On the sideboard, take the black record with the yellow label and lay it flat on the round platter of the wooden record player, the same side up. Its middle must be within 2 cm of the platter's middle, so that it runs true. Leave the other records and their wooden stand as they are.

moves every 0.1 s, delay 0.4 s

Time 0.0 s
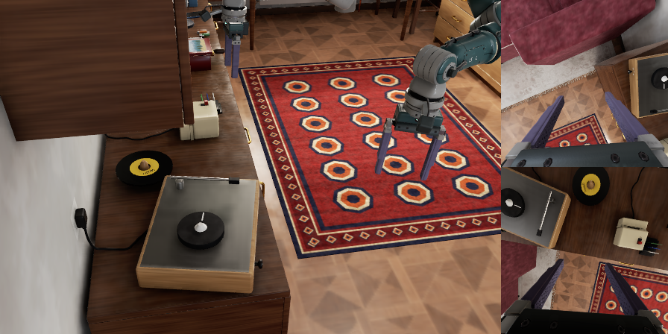C538 R487665568495600492476507597080e496596628 L576658441493600495401494514080e622596481

hold
R500501500 L500501500
R500504500e500505500 L500504500e500504500
R500509500e500510500 L500509500e500510500
R500514500e500514500 L500514500e500514500
R500518500e500517500 L500518500e500518500
R500522500e500521500 L500522500e500521500
R500525500e501524499 L500525500e499523500
R500525500e501524499 L500525500e499523501
R500524500e500522499 L500524500e499522501
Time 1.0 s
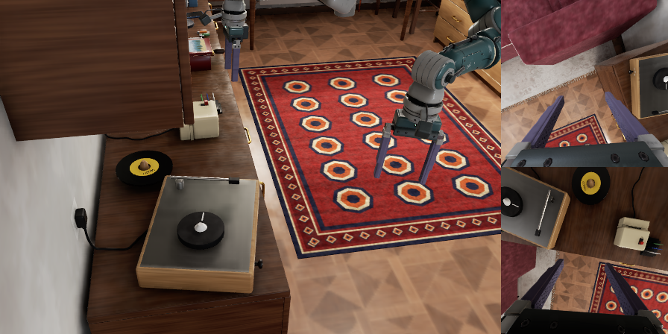C538 R487670568495600492476507597080e497601628 L576663441493600495401494514080e622602481

R500522500e500521500 L500522500e500521500
R500519500e500520500 L500520500e500520500
R500520500e500520500 L500519500e500520500
R500520500e500520500 L500520500e500520500
R500519500e500520500 L500519500e500520500
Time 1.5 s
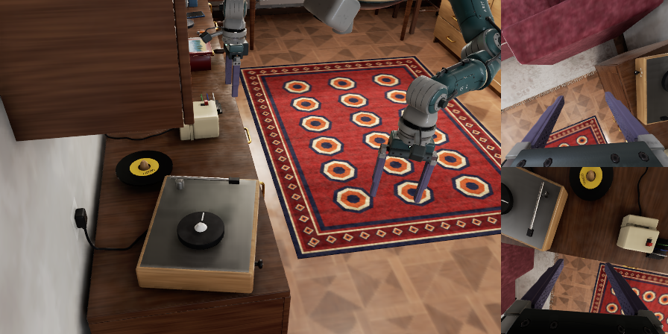C538 R487683568495600492476507597080e497613627 L576676441493600495401494514080e622614481

R500519500e499519500 L500519500e500519499
R500521500e500520500 L500521500e500520500
R500521500e500521500 L500521500e500521500
R500520500e500521500 L500520500e500521500
R500521500e500521500 L500520500e500521500
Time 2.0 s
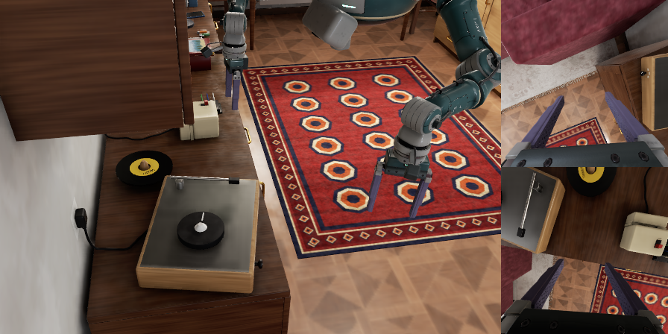C538 R487693568495600492476507597080e497624627 L576686441493600495401494514080e622624481

R500520500e500520500 L500520500e500520500
R500519500e500519500 L500519500e500520500
R500518500e500519500 L500519500e500519499
R500520500e500520500 L500520500e500520500
R500521500e500520500 L500521500e500520500
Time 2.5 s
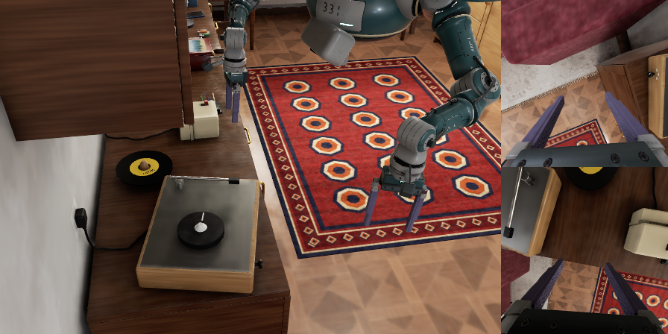C538 R487705568495600492476507597080e497635627 L576697441493600495401494514080e622635481

R500520500e500520500 L500520500e500520500
R500518500e500519500 L500518500e500519500
R500519500e500519500 L500518499e500519500
R500519500e500519500 L500519500e500519500
R500520500e500520500 L500520500e500520500
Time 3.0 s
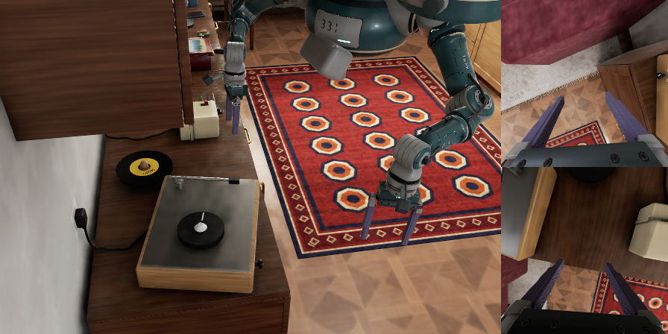C538 R487715568495600492476507597080e497645627 L576708441493600495401494514080e622646481

R500520500e500520500 L500520500e500520500
R500520500e500520500 L500520500e500520500
R500518500e499519501 L500518500e501519499
R500514500e498518501 L500514500e502519499
R500509500e499513501 L500509500e501514499
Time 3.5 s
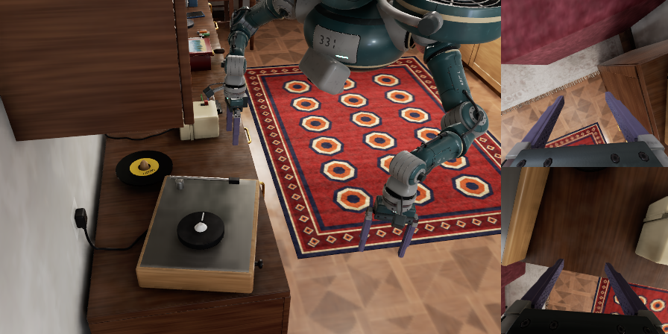C538 R487725568495600492476507597080e497656627 L576718441493600495401494514080e622656481

R500505500 L500505500
hold
hold
hold
hold
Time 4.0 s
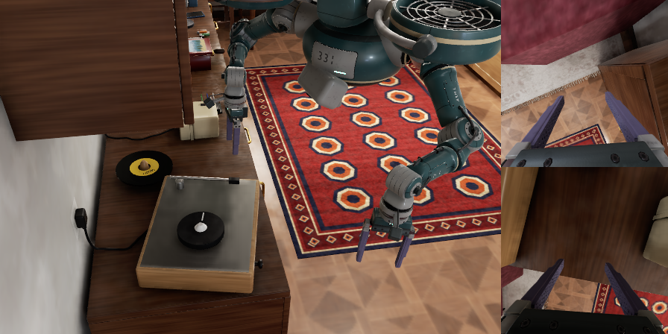C538 R487733568495600492476507597080e496663628 L576725441493600495401494514080e622664481

R490496499499500502496
R478490498497499505489
R464484497495498508500
R455480496494498511482
R450478495494498512500e497489505
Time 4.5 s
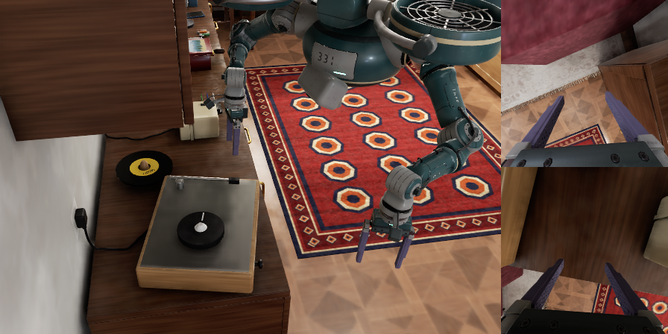C538 R487733568495599491476507597080e496663628 L576726441493600495401494514080e622664481

R447477495493498513484e499493504
R447476495493498513500e499494503
R446475495493498513492e498495501
R448476495493498512500
R447475495493498513493
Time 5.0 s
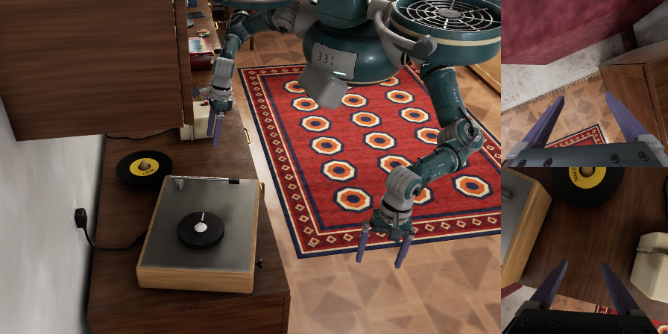C538 R465723567478596482471511595058e494656630 L576726441493600495401494514080e622664481

R447475495493498513500
R447475495493498513492
R448475495493498513500
R449475495493498513494
R451476495493498512500
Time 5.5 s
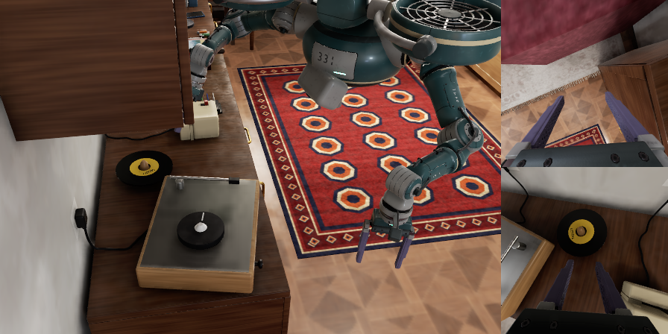C538 R437710564459586469464516592039e491653630 L576726441493600495401494514080e622664481

R457479496494499511500
R467484497495499508500
R479490498497499506500
R489495499
R497499500499500501497
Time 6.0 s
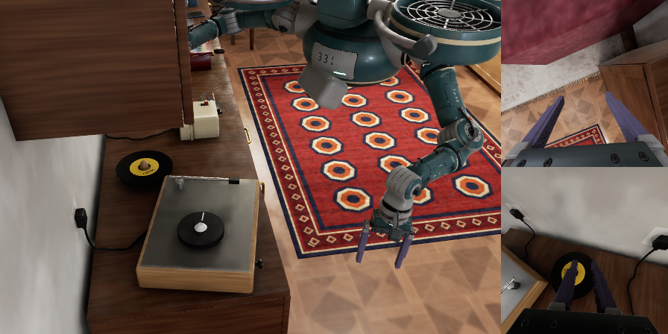C538 R410697562443570458457518588025e485648625 L576726441493600495401494514080e622664481

hold
hold
hold
hold
hold
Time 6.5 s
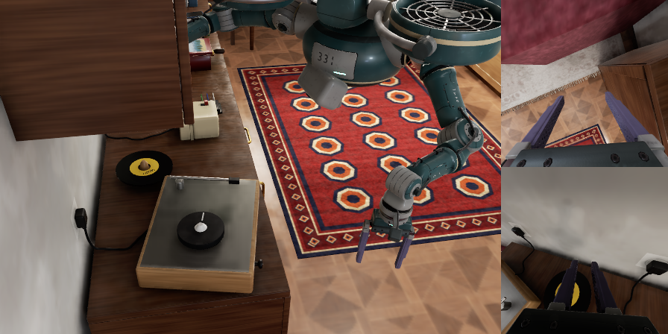C538 R402693562438564454455519587025e483646623 L576726441493600495401494514080e622664481

R500500500
hold
hold
R500502500 L500502500
R500507500e500508500 L500507500e500507500
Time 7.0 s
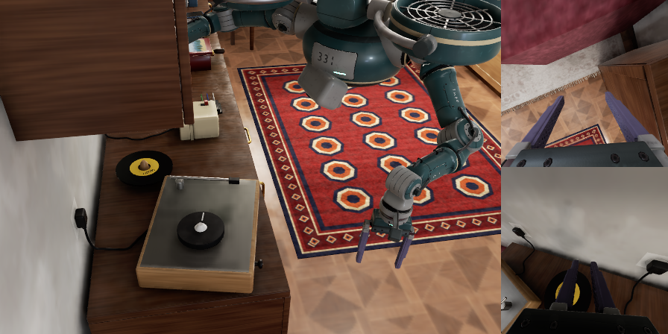C538 R403693562438564454455519587022e483647624 L576726441493600495401494514080e622664481

R500513500e500516500 L500514500e500514500
R500520500e500521499 L500520500e500520500
R500525500e499521499 L500525500e499522500
R500525500e499521499 L500525500e499523501
R500523500e500521499 L500522500e500521500
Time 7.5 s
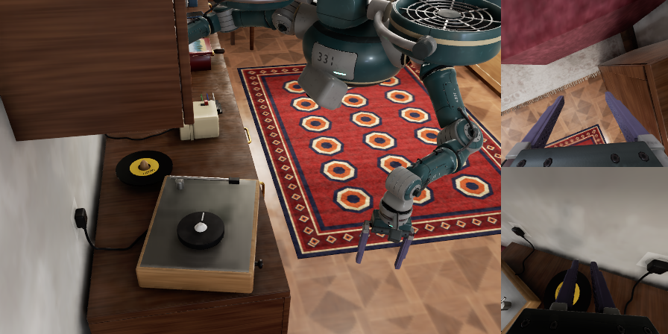C538 R403695562438564454455519587022e483650623 L576728441493600495401494514080e622666481

R500521500e500521499 L500520500e500520500
R500519500e500519500 L500519500e500519500
R500519500e500519500 L500519500e500520500
R500519500e499520500 L500520500e500520500
R500519500e500520500 L500519500e501520500
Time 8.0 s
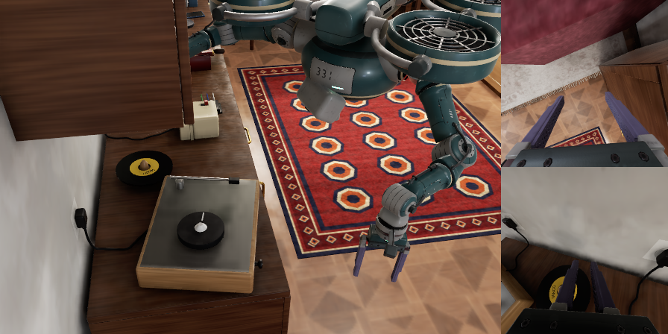C538 R403708562438564454455519587022e483661623 L576740441493600495401494514080e622678481

R500520500e500520500 L500520500e500520500
R500521500e500521499 L500520500e500520500
R500519500e500520500 L500519500e500519500
R500516500e500519500 L500516500e501518499
R500509500e500515501 L500509500e502514499
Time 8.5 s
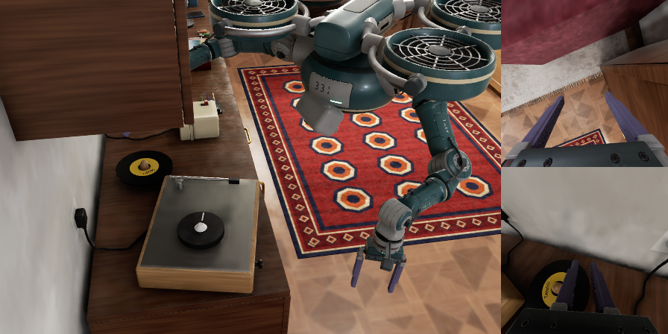C538 R403718562438564454455519587022e483671623 L576750441493600495401494514080e622688481

hold
hold
hold
hold
hold
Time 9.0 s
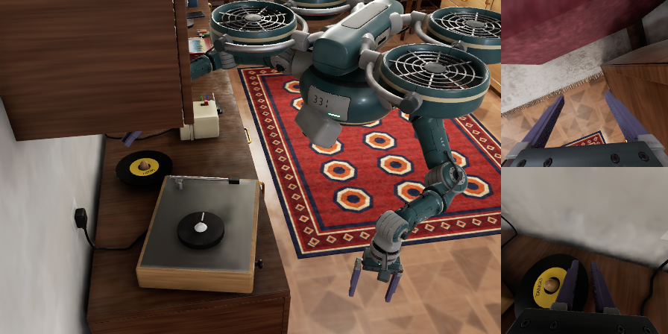C538 R403726562438564454455519587022e483680624 L576758441493600495401494514080e622696481

hold
hold
hold
hold
hold
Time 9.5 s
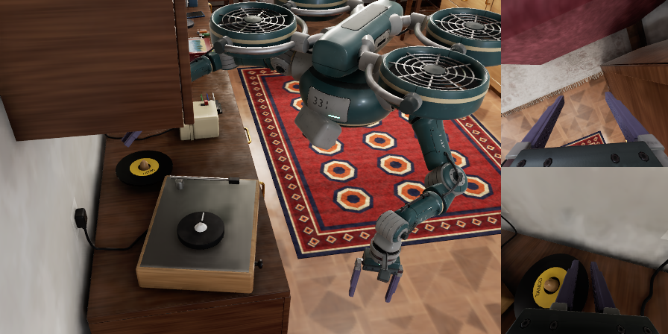C538 R403726562438564454455519587022e483679624 L576758441493600495401494514080e622696481

R499508500
R499516500501500500500
R499520500
R499519500
R500515501
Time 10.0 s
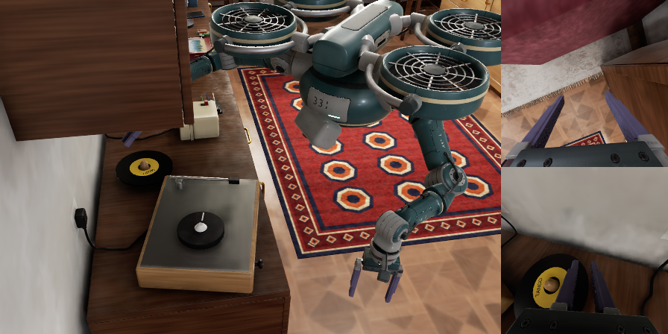C538 R403726562438564454455519587022e483679623 L576758441493600495401494514080e622696481

R501509500
R502504498
R504501496500501500500
R506500494
R507500493
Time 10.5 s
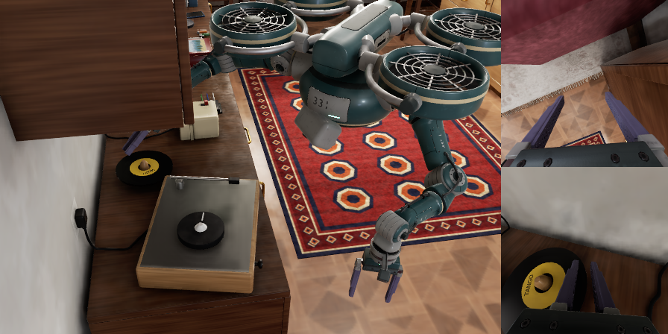C538 R402735562438564455455518587022e482681621 L576758441493600495401494514080e622696481

R505499495
hold
hold
hold
R500494502498502498500
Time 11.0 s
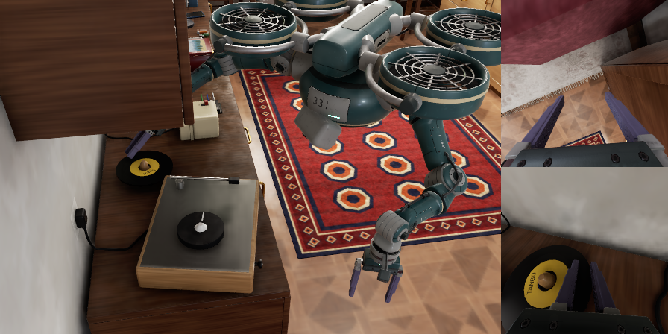C538 R405735559438564455456518588022e483683622 L576758441493600495401494514080e622696481

R500489504495506497500
R505490504493510496500
R512495504492514496500
R516498504492517496500
R516498504492518496500
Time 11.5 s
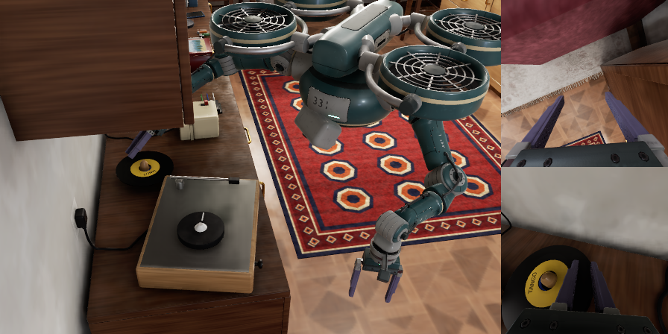C538 R405733560438565455458521588022e483683623 L576758441493600495401494514080e622696481

R515497504491517496500
R515497504491517496500
R516498504491517496500
R516498504492517496500
R517498504492517495500e511519491
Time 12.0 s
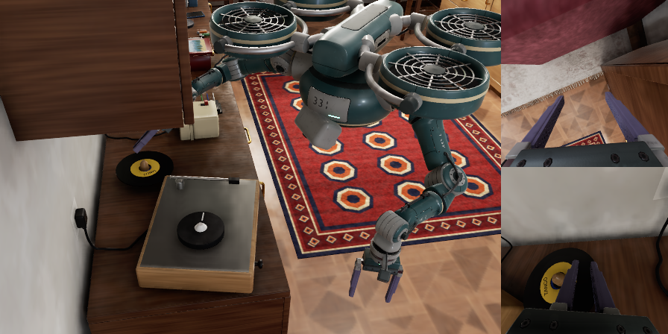C538 R412731562431563464485536592022e491694624 L576758441493600495401494514080e622696481

R517498502491517495500
R517499499490517496500
R517500496490516497500 L500500500
R517500492489515498500
R516500488487514499500
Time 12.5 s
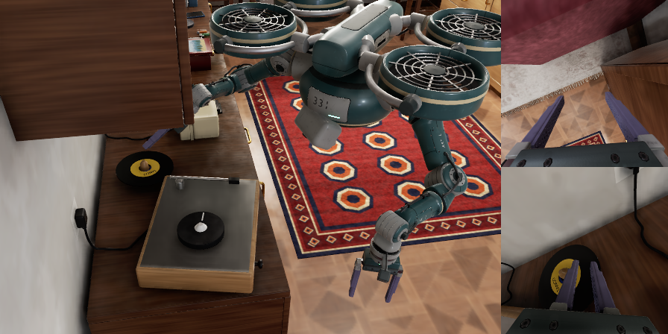C538 R420729564427564476516550585022e498704621 L576758441493600495401494514080e622696481

R515501484486513500500
R515502480485512502500
R515502478485511503500
R515501478484511503500
R515501478484511502500
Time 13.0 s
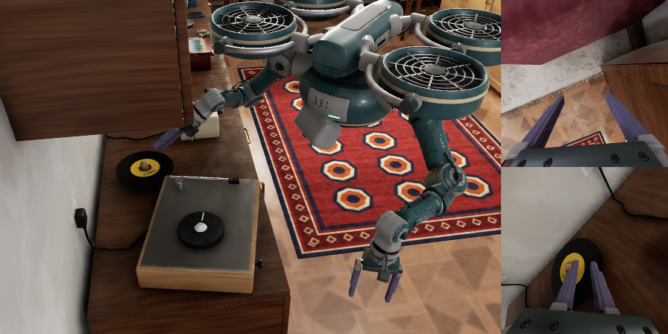C538 R429729560423562484540566564022e503713612 L576758441493600495401494514080e622696481

R515501478485512502500
R515502478485512503500
R514503480485511504500
R512507484487509507500
R509510489489506511500
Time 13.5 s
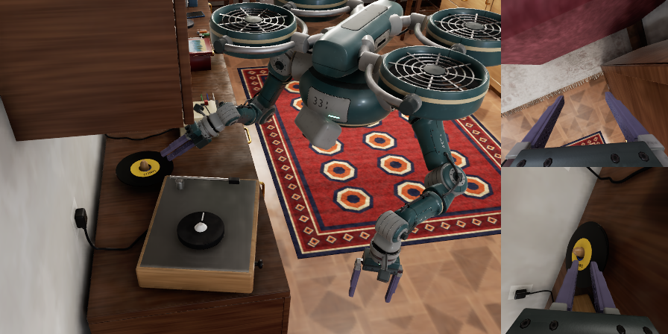C538 R437730548417554485547582534022e514721599 L576758441493600495401494514080e622696481

R506512494493503513500
R502512498496500513500
R498508500
R494503502500500503500
R491500503500500501500
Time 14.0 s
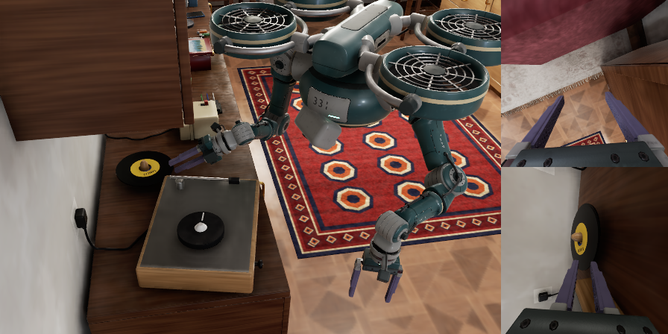C538 R443733540409539488538592506022e526724594 L576758441493600495401494514080e622696481

R490499502
hold
R497499501
R500497500
R500494500
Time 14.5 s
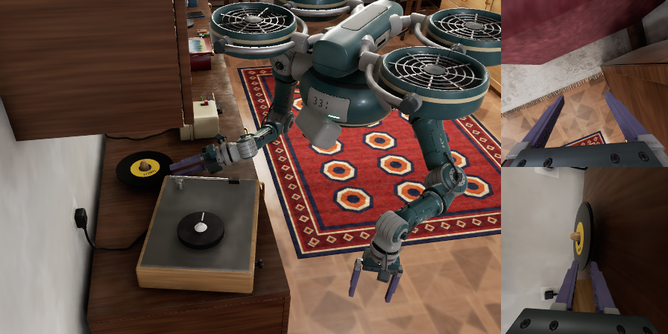C538 R441736540405529486529596504022e526724596 L576758441493600495401494514080e622696481

R500492500
R499491500500500501500
R497493501500500503500
R494495502499500505500
R490496503499500507500
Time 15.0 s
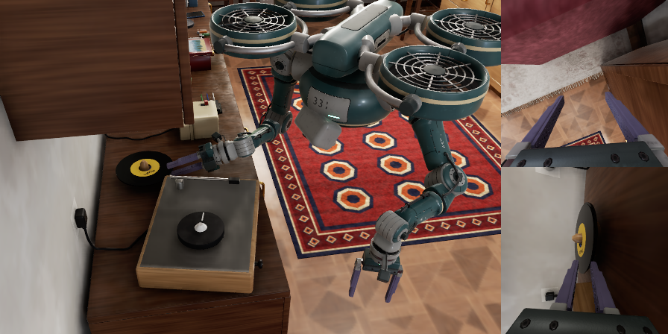C538 R440734540405529487529596505022e525724595 L576758441493600495401494514080e622696481

R488497503499500507500
R490498502499500506500
R493498501499500505500
R496499501
hold
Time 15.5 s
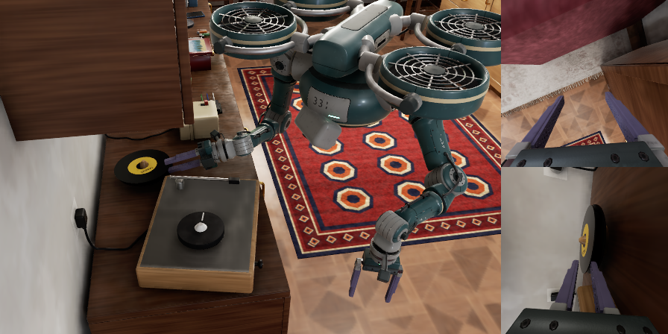C538 R436731541403522486521598504022e523723596 L576758441493600495401494514080e622696481

hold
R500500500500500500477
hold
hold
hold
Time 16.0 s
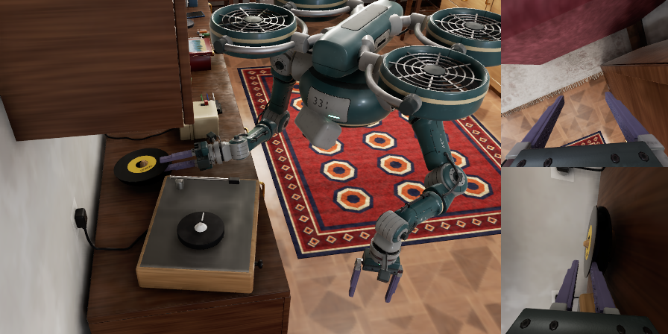C538 R434730542402516486516599503022e523723597 L576758441493600495401494514080e622696481

hold
hold
hold
hold
hold
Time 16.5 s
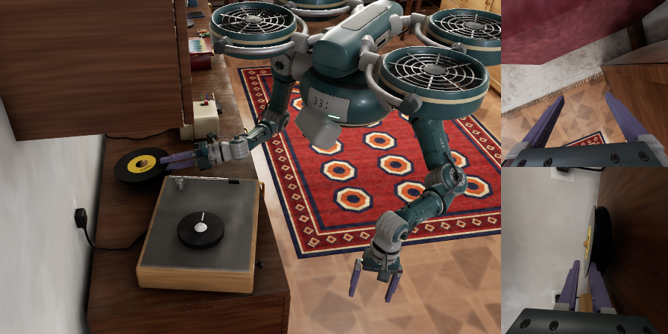C538 R434730542402516486516599503008e523723597 L576758441493600495401494514080e622696481

R502498500
R504496501
R503495501
R501495500
R500496500
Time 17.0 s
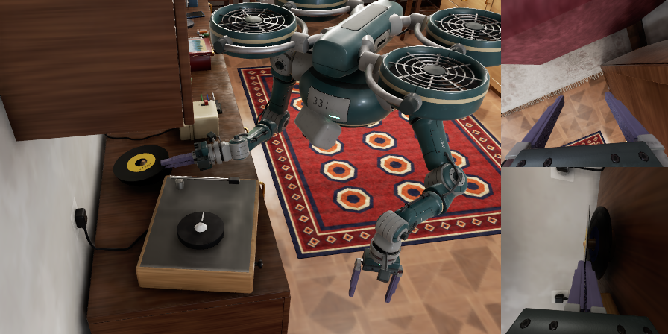C538 R434730542402516486516599503001e523723597 L576758441493600495401494514080e622696481

hold
hold
hold
R500490500
R500478500
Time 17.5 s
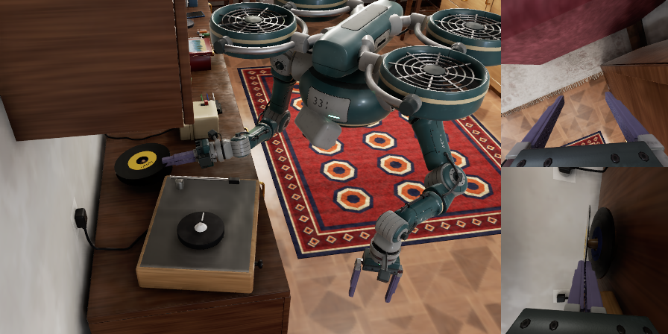C538 R435728542402516486516599503001e523723597 L576758441493600495401494514080e622696481

R500467500500500501500
R501461498499499502500
R506458490499497503500
R513460481500495503500
R522471469500494502500
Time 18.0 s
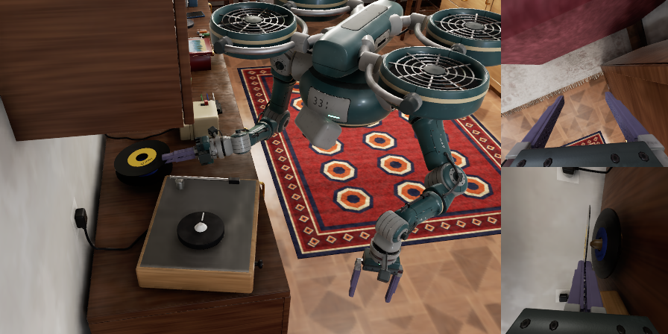C538 R435722542402516486516599503001e522723597 L576758441493600495401494514080e622696481

R529483460499492502500
R533491455499491501500
R533495453500491501500
R533497453500491501500
R534499453500491501500
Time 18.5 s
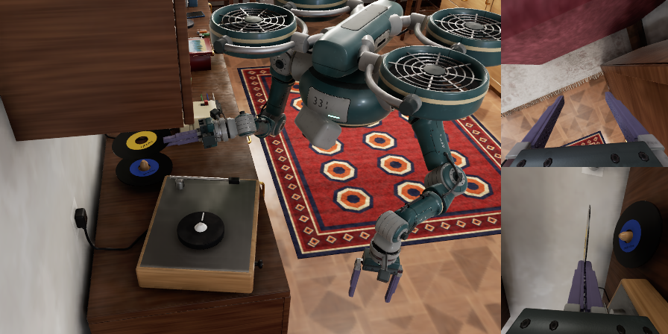C538 R442704532403512479512599503001e520724588 L576758441493600495401494514080e622696481

R536500452500491500500
R535500452500491499500
R535501453500491499500
R535502453500491499500
R535503454500491499500e502491477
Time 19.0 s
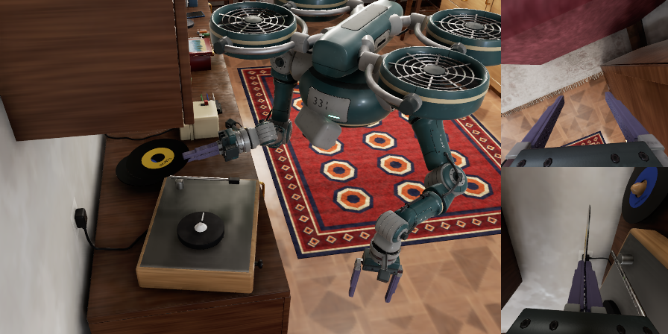C538 R459702507407511464510599505001e527722575 L576758441493600495401494514080e622696481

R533506457501491499500e494490479
R527512463501493499500e490491482
R521518471501495499500e494493487
R513520481e498496493
R508518489500498499500
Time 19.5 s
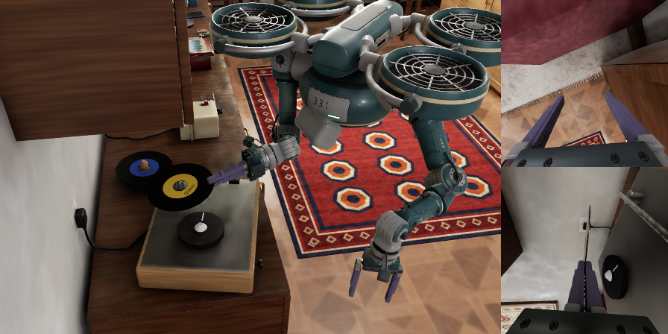C538 R477703482414512450511599506001e529718562 L576758441493600495401494514080e622696481

R504511495
hold
hold
R502507501
R503513502500499500500
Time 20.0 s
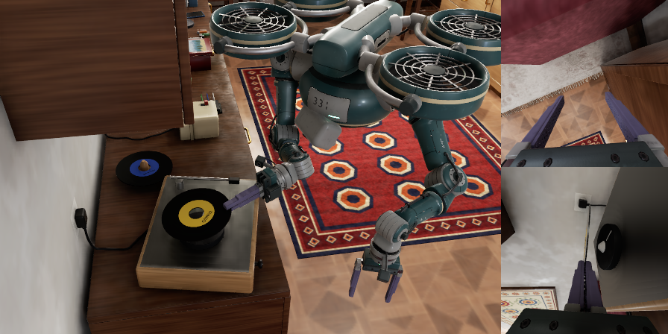C538 R486711470418514445511599508001e528715557 L576758441493600495401494514080e622696481

R503514502
R502512502
R501509501
R500507500
R500505500
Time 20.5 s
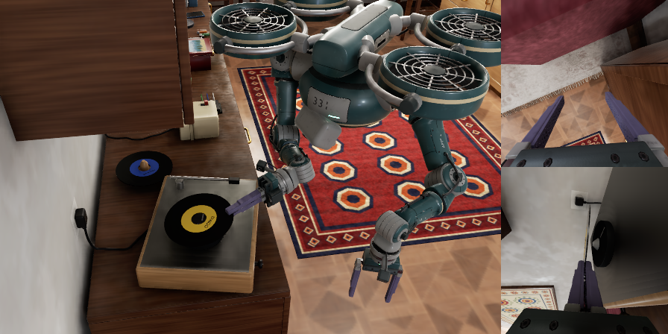C538 R487715471418514444512599508001e528716559 L576758441493600495401494514080e622696481

hold
R500500500
hold
R500500500500500500540
R500500500500500500540
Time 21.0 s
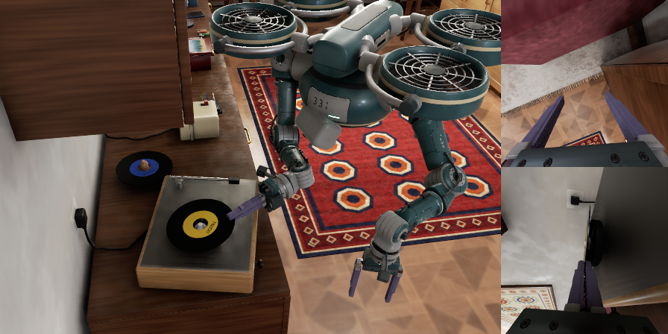C538 R487719471418514444512599508001e528717559 L576758441493600495401494514080e622696481

R500500500500500500540
R500500500500500500537
hold
hold
hold
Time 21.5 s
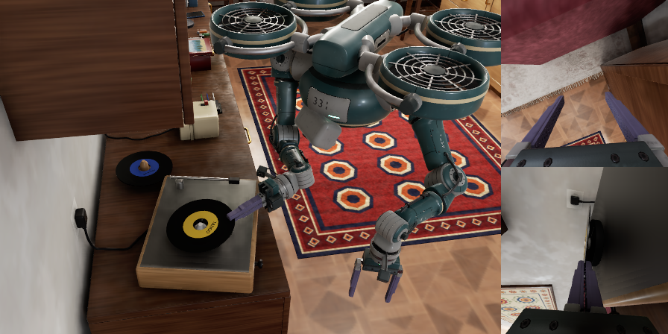C538 R487719471418514444512599508010e528717559 L576758441493600495401494514080e622696481

hold
hold
Re486498497
R500499499e473494494
Re468491492
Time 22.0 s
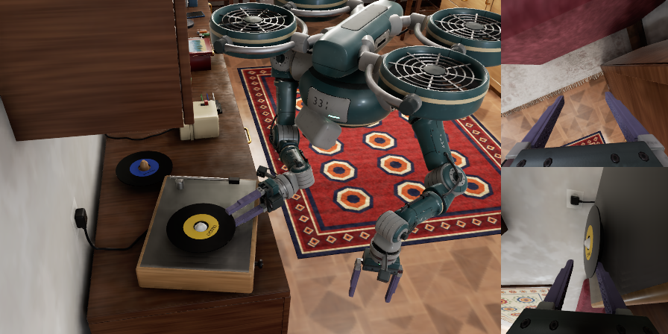C538 R487719471418514444512599508042e528717559 L576758441493600495401494514080e622696481

Re469488491
R500501500e471485489
Re474483488
Re477481487
R500500500e480479487
